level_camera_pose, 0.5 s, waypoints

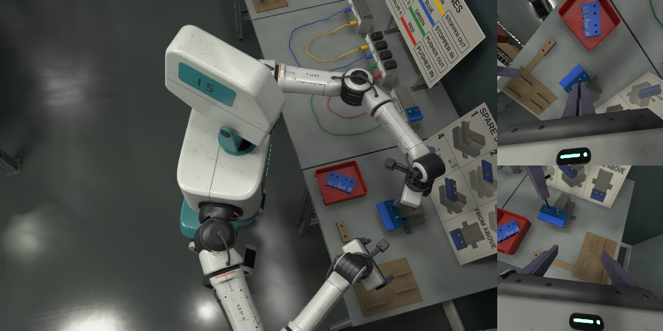R 342 1294 259, 49 84 24, 45 0 -89, 108. L 424 1282 433, 0 100 0, 35 1 94, 5. Base. Camera 1432, -2 92 40, 100 3 0
R586824315549584524545500411108 L606821358500600500535501594005 B500500500

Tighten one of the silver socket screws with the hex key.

L606819358500600501511499599000
